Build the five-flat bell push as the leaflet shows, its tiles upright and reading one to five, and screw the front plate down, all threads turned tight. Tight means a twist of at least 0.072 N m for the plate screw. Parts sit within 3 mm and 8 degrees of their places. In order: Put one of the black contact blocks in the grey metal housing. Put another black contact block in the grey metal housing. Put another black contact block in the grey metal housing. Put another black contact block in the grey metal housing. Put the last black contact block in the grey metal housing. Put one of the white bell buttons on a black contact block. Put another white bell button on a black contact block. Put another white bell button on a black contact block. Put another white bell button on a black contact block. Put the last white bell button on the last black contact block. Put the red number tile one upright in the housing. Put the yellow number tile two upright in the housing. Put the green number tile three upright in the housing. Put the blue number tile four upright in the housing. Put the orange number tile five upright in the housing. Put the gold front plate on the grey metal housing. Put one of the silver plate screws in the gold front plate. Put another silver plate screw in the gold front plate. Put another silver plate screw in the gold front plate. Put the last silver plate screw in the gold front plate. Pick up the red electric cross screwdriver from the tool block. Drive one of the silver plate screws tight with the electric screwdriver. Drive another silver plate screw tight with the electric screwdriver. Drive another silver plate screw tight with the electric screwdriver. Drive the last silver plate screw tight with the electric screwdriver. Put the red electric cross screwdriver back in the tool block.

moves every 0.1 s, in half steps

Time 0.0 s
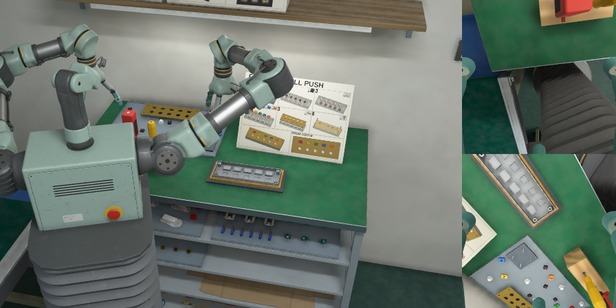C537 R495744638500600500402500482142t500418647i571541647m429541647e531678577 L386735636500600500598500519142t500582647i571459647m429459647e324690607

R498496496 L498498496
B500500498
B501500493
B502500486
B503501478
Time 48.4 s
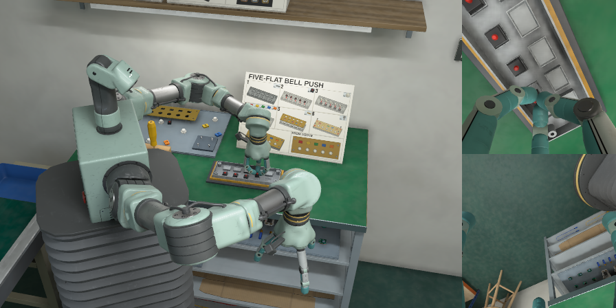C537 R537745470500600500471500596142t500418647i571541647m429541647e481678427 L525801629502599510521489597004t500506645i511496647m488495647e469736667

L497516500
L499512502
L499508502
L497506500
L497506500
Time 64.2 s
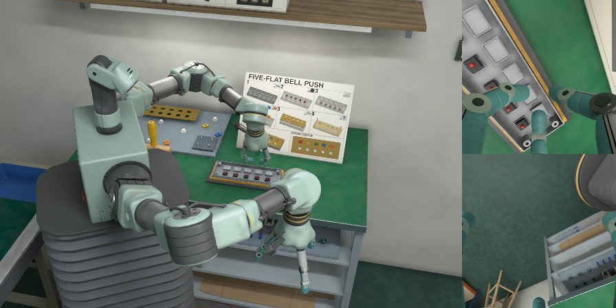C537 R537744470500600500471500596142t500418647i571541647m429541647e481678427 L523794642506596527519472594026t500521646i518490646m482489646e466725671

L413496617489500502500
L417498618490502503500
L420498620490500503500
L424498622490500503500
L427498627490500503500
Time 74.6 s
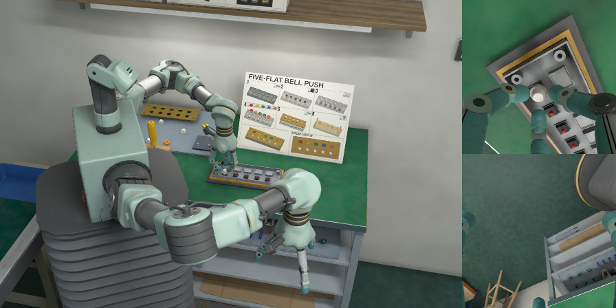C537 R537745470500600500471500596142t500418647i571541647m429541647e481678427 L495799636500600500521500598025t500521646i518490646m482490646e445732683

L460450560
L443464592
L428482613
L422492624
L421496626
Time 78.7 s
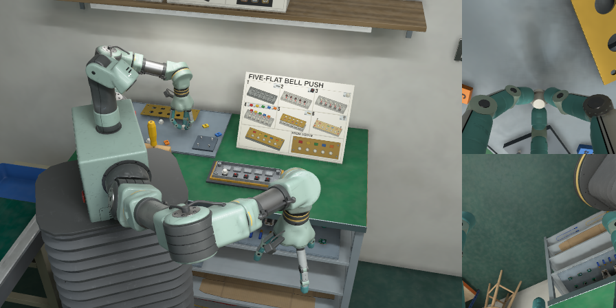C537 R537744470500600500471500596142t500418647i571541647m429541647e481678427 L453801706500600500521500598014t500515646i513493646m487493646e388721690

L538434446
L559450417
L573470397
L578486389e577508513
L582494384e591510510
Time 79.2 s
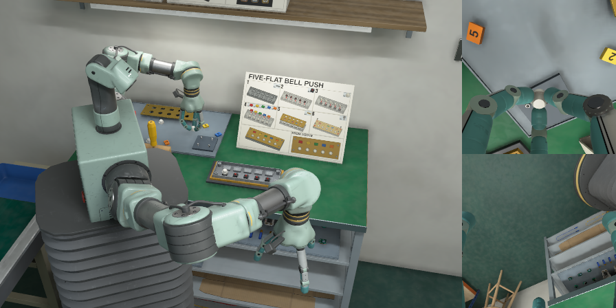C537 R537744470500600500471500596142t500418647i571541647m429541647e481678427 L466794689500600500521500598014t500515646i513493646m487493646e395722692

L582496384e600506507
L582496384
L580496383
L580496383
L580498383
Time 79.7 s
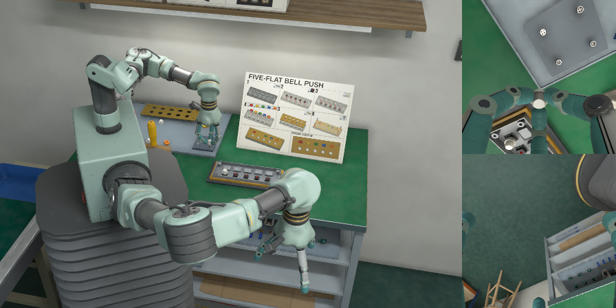C537 R537744470500600500471500596142t500418647i571541647m429541647e481678427 L483794665499600500521500598014t500515646i513493646m487493646e416724692

L582498384
L582498384
L581498386
L577500390
L570506397
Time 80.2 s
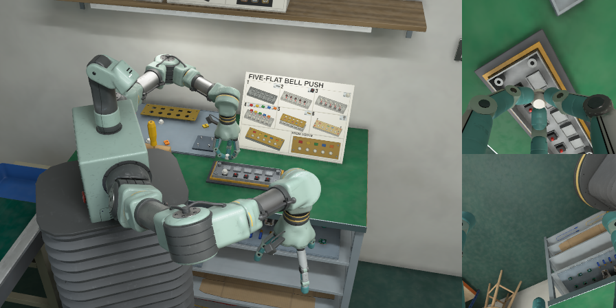C537 R537744470500600500471500596142t500418647i571541647m429541647e481678427 L500794642499600500521500598014t500515646i513493646m487493646e442727685

L555518419
L536530445
L518530471
L505520489
L500508497
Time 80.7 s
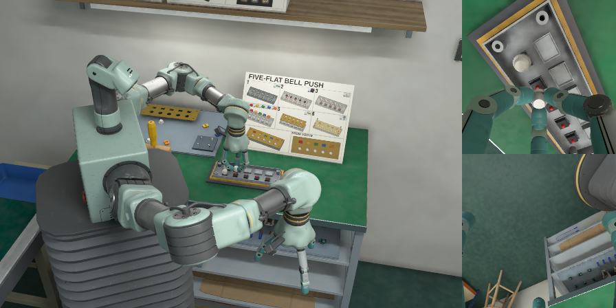C537 R537745470500600500471500596142t500418647i571541647m429541647e481678427 L506799633499600500521500598014t500515646i513493646m487493646e453732679

hold
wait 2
L497504500
L494512501501500498500
L493518503
L494518501
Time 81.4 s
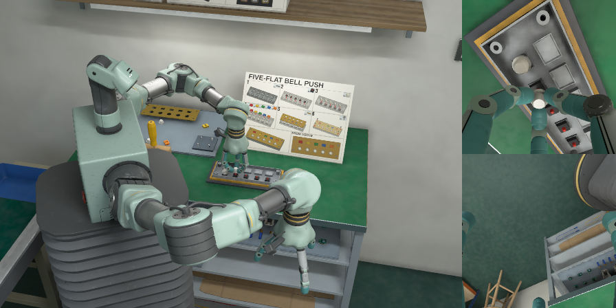C537 R537745470500600500471500596142t500418647i571541647m429541647e481678427 L506801633500600500521500598014t500515646i513493646m487493646e453733679

L497514500
L497512500
L497508500
L497506500
hold
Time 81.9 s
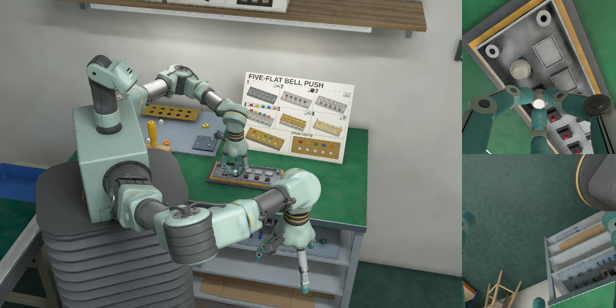C537 R537744470500600500471500596142t500418647i571541647m429541647e481678427 L506804633500600500521500598014t500515646i513493646m487493646e453735679

Li498501499m502501499
L499500502t500499500i499500500m501500500
Lt500501500i501500500m499500500
Lt500502500i502499500m498499500
Lt500503500
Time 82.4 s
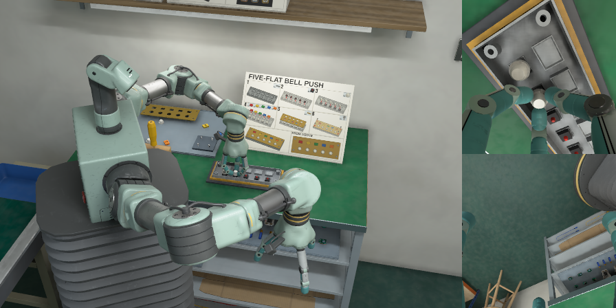C537 R537744470500600500471500596142t500418647i571541647m429541647e481678427 L506804633500600500521500598017t500517646i514492646m485492646e453735679

Lt500502500
L497496500i501499500
L497494500t500501500i501499500m499499500
L497490500i501499500
L497482500i501499500
L496470502t500502500i502499500m498499500
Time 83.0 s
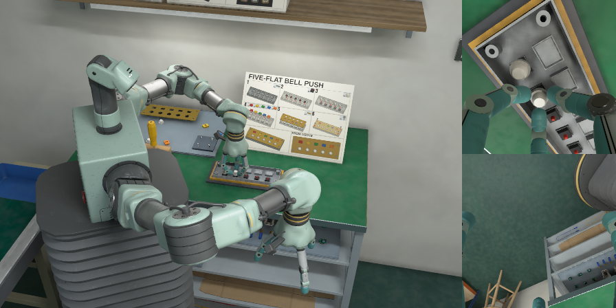C537 R537744470500600500471500596142t500418647i571541647m429541647e481678427 L506804633500600500521500598021t500519646i516491646m484491646e453734679

L487456508
L473446520
L446452542m499499501
L420464566
L399482581e383474552
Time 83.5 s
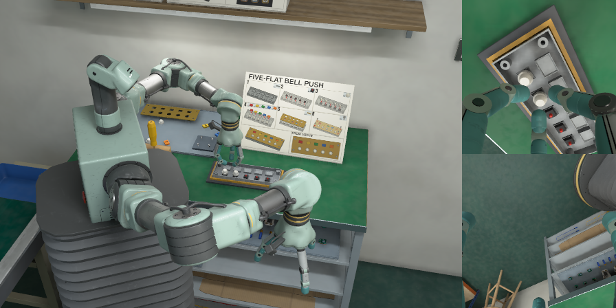C537 R537745469500600500471500596142t500418647i571541647m429541647e481678427 L499795638500600500521500598025t500520646i518490646m482489647e445729684

L389490588
L387496591
L387498591
L386500589
L385500587
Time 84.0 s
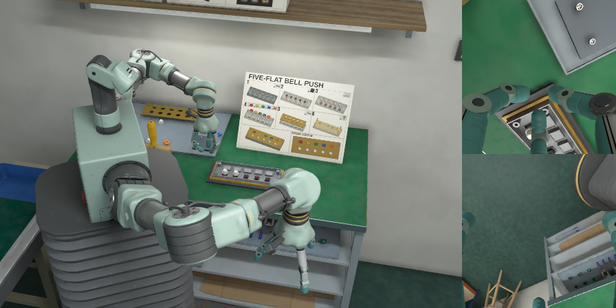C537 R537744470500600500471500596142t500418647i571541647m429541647e481678427 L477794657501600500521500598025t500520646i518490646m482489647e416725692

L384498585
L382496584
L380496580
L378498576
L374498571
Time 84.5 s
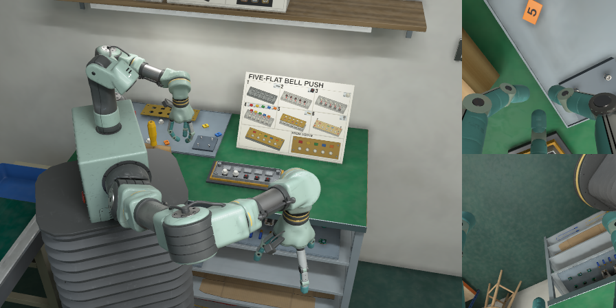C537 R537744470500600500471500596142t500418647i571541647m429541647e481678427 L453794674501600500521500598025t500520646i518490646m482489647e386721690

L372498567
L368500559e373476447
L369502554e382478441
L382514546e402482445
L400528537e431490456
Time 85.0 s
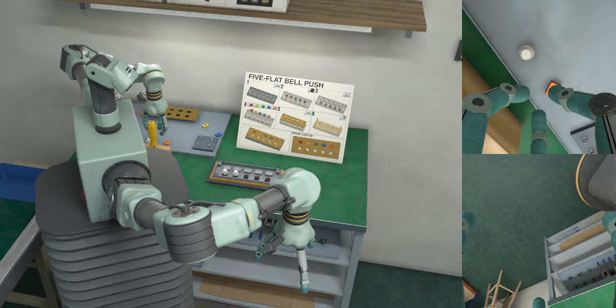C537 R537744470500600500471500596142t500418647i571541647m429541647e481678427 L427795686501600500521500598025t500520646i518490646m482489647e360715679

L431542525
L462544512
L485532504
L494518501
hold
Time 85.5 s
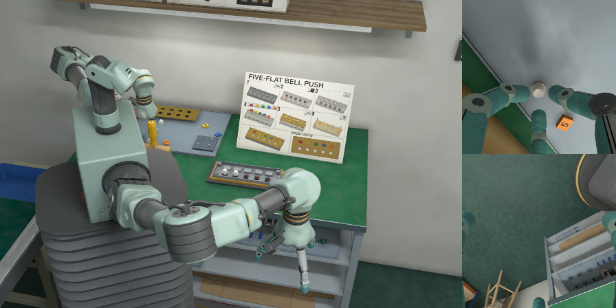C537 R537744470500600500471500596142t500418647i571541647m429541647e481678427 L419802689500600500521500598025t500520646i518490646m482489647e355715676

hold
hold
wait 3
L501496498
hold
hold
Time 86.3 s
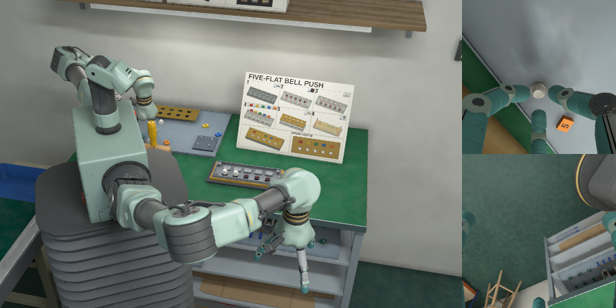C537 R537744470500600500471500596142t500418647i571541647m429541647e481678427 L419802689500600500521500598025t500520646i518490646m482489647e355715676

L498498499
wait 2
L498512499
L498524496
L500528497
L500522497t500497501i497502501m504503500
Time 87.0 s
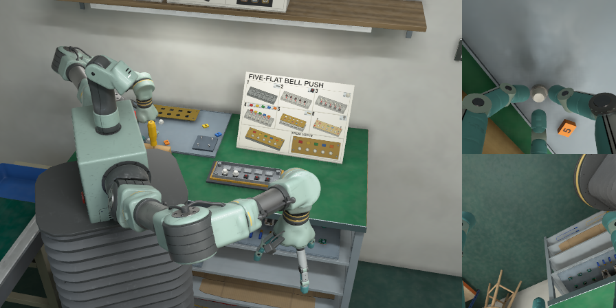C537 R537744470500600500471500596142t500418647i571541647m429541647e481678427 L419805689500600500521500598025t500520646i518490646m482489647e356716677

L498514499t500496501m505503500
Lt500495500i496502500m505503500
Lt500494500i495503500m505503500
Lt500496498i495503498m504502498
Lt500497498i495503497m505503497
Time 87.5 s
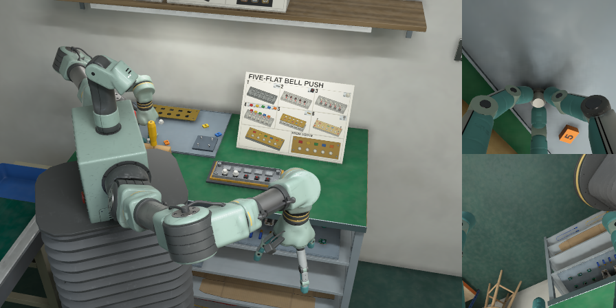C537 R537744470500600500471500596142t500418647i571541647m429541647e481678427 L419807689500600500521500598014t500515647i514492647m487492647e357716678

hold
Li496502498m504502498
hold
L498496499
L498492499
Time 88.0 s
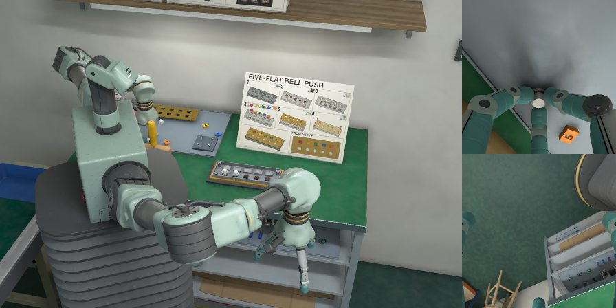C537 R537744470500600500471500596142t500418647i571541647m429541647e481678427 L419807689500600500521500598014t500515646i513493646m487493646e357716678

L498486499
L498476499
L502456497
L512436494
L541432477
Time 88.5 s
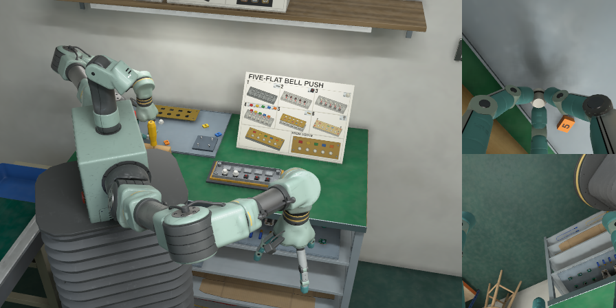C537 R537744470500600500471500596142t500418647i571541647m429541647e481678427 L419802689500600500521500598014t500515646i513493646m487493646e356715677

L573440463
L603460448
L618478444
L624492438
L624496436
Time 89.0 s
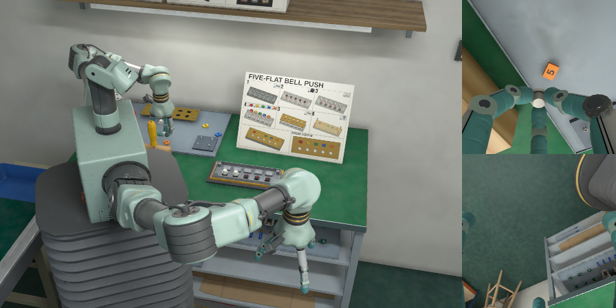C537 R537744470500600500471500596142t500418647i571541647m429541647e481678427 L439794680500600500521500598014t500515646i513493646m487493646e371717685

L622498432
L620496428
L619498425e654522528
L619498425e655518516
L619496425
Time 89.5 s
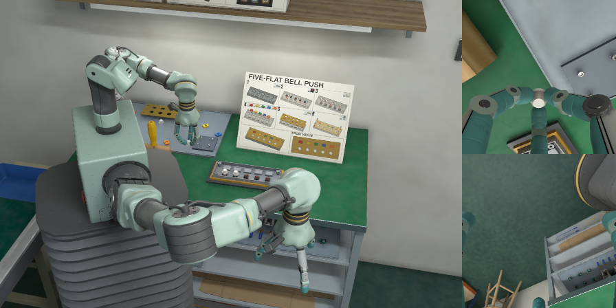C537 R537744470500600500471500596142t500418647i571541647m429541647e481678427 L464794665500600500521500598014t500515646i513493646m487493646e400723692

L617496424
L616498423
L615498420
L615498420
L614498419
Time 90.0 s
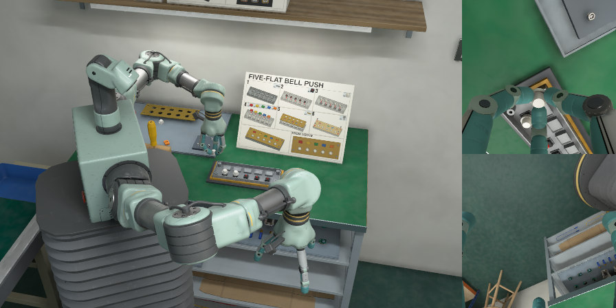C537 R537744470500600500471500596142t500418647i571541647m429541647e481678427 L488794650500600500521500598014t500515646i513493646m487493646e431726689

L615496420
L614498421
L605502427
L591512437
L564522454
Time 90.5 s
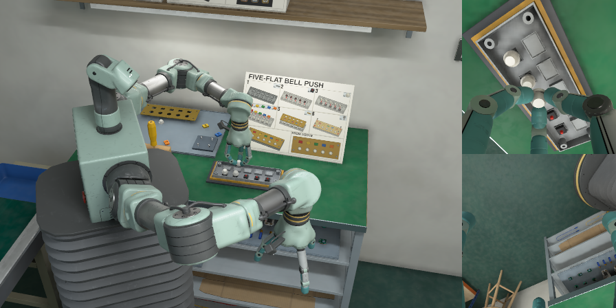C537 R537745470500600500471500596142t500418647i571541647m429541647e481678427 L511795634500600500521500598014t500515646i513493646m487493646e456729678

L538532473
L515526489
hold
hold
hold
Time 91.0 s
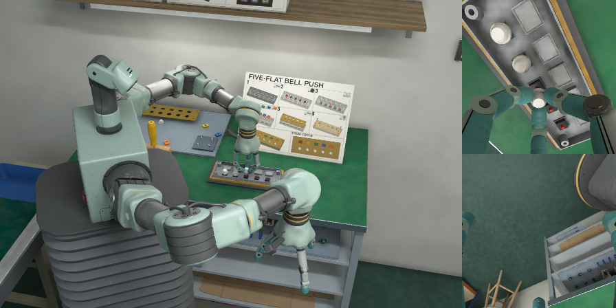C537 R537744470500600500471500596142t500418647i571541647m429541647e481678427 L516799631500600500521500598014t500515646i513493646m487493646e461732674

hold
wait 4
L494504501
L494512501499500502500
L496516499
L496518499
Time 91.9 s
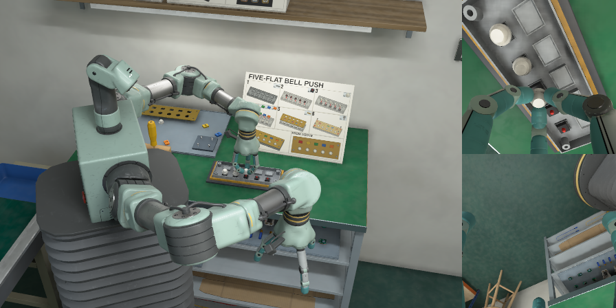C537 R537744470500600500471500596142t500418647i571541647m429541647e481678427 L515801631500600500521500598014t500515646i513493646m487493646e461733674

L497514500
L497512500
L499508502
L497506500
hold
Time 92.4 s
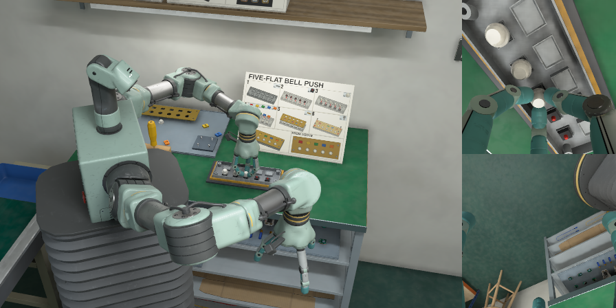C537 R537745470500600500471500596142t500418647i571541647m429541647e481678427 L515804631499600500521500598014t500515646i513493646m487493646e461735674

L497502500t500498499i496502498m502501499
Lt500499500i499501500m501500500
Lt500501500i501500500m499500500
Lt500502500i502499500m498499500
Lt500503500i503498500m497498500
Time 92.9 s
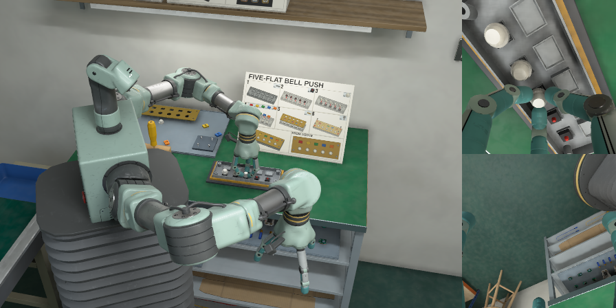C537 R537744470500600500471500596142t500418647i571541647m429541647e481678427 L515804631499600500521500598017t500516646i515492647m486492647e461735674

Lt500503500
hold
Lm499499500
L497496500
L497494500
L497490500
L499480502
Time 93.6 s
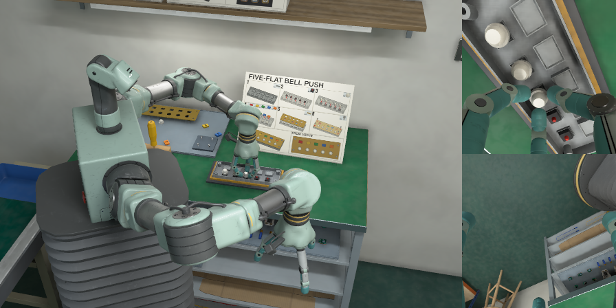C537 R537745470500600500471500596142t500418647i571541647m429541647e481678427 L515804631499600500521500598022t500519646i517490647m484490647e461735674

L496470502t500502500i501499500m498499500
L487456508
L472446519
L444450541
L416464561
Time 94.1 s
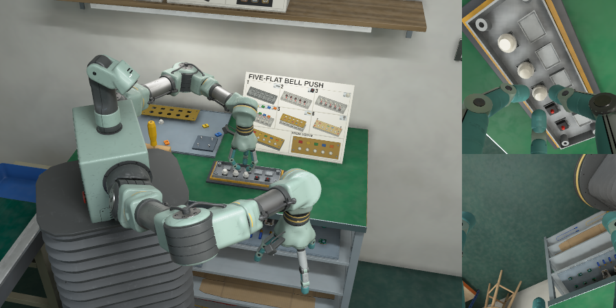C537 R537745469500600500471500596142t500418647i571541647m429541647e481678427 L512796633500600500521500598025t500521646i518490647m482489647e457730677

L395482576
L385492583
L383496586
L382498584e366482545
L382498584e363482535
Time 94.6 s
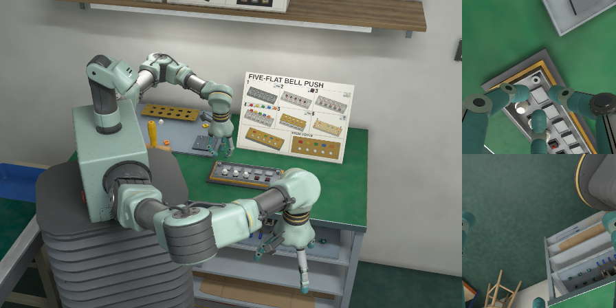C537 R537744470500600500471500596142t500418647i571541647m429541647e481678427 L490794649500600500521500598026t500521646i518490647m482489647e432727689

L382498581e358480527
L380498580e355480518
L379498578
L377498574
L374498568
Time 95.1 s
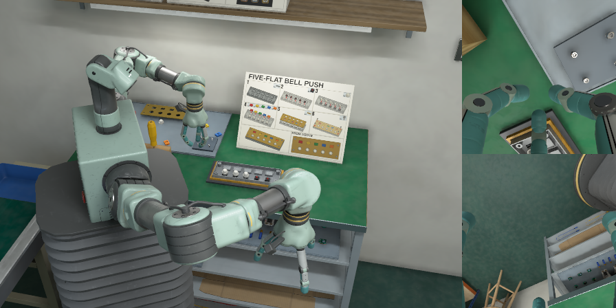C537 R537744470500600500471500596142t500418647i571541647m429541647e481678427 L466794666500600500521500598026t500521646i518490647m482489647e402723692

L370498563
L368498559
L367498553
L365498549
L364498544e366474440
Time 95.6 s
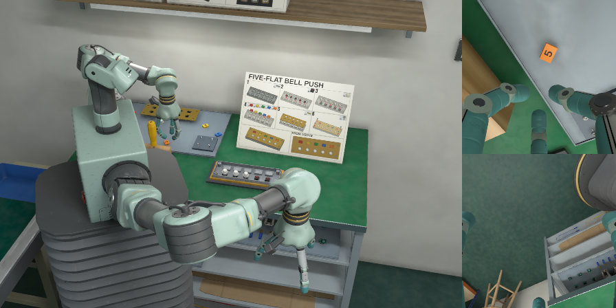C537 R537744470500600500471500596142t500418647i571541647m429541647e481678427 L440794678500600500521501598026t500521646i518490647m482489647e372718685

L364496541
L361496537
L361498534
L359498533
L360498531e409474414
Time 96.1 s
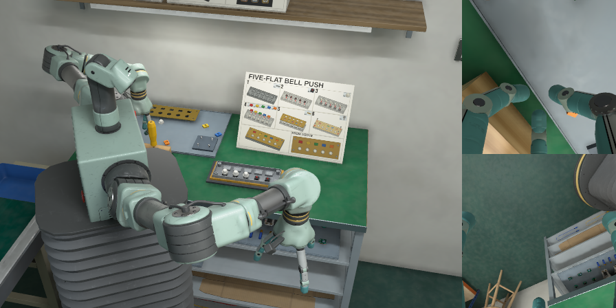C537 R537744470500600500471500596142t500418647i571541647m429541647e481678427 L412794686500600499521501598026t500521646i518490647m482489647e347711670

L360498531e419478414
L363502531
L376514527
L395528524
L431540515
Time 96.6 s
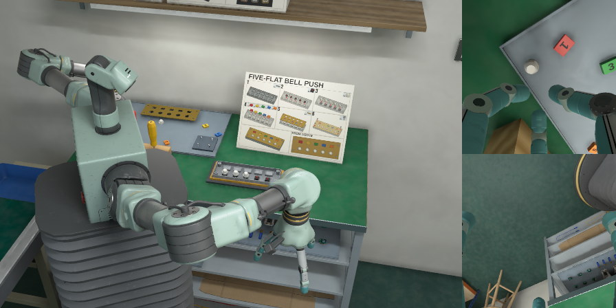C537 R537744470500600500471500596142t500418647i571541647m429541647e481678427 L385796692500600499521501598026t500521646i518490647m482489647e334708655

L463544508
L486534502
L494518501
hold
hold
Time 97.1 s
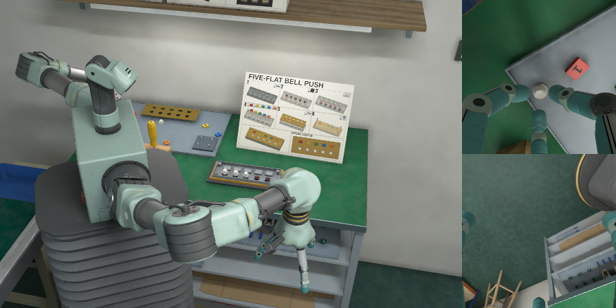C537 R537744470500600500471500596142t500418647i571541647m429541647e482678428 L381802693499600500521500598026t500521646i518490647m482489647e333710654

hold
L500512497
L502526497501500498500e499526502
L504530498e501524506
L503524500t500496500i496502500m504502500e499522502
L500514500i495503500m505503500e500510503
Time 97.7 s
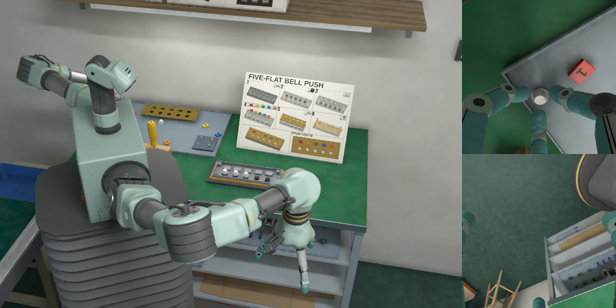C537 R537744470500600500471500596142t500418647i571541647m429541647e482678427 L381806693500600500521500598024t500520646i517490647m482490647e333713655

Lt500496500i495503500
Lt500496501i495503500m505503500
Lt500496501
Lt500499500i497502499m502501499
Lt500498498i495503497m505503497
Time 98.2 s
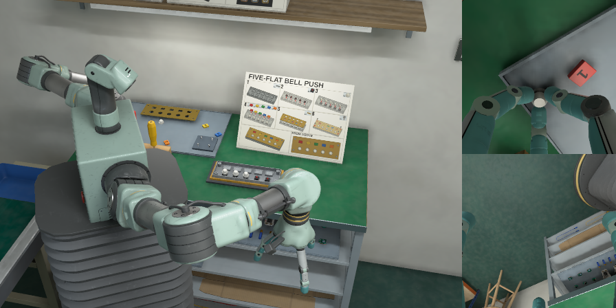C537 R537744470500600500471500596142t500418647i571541647m429541647e482678427 L381807693500600500521500598014t500516648i513493648m487492647e333714655

hold
Lt500497498m504502498
L498496499
L498492499
L498486499
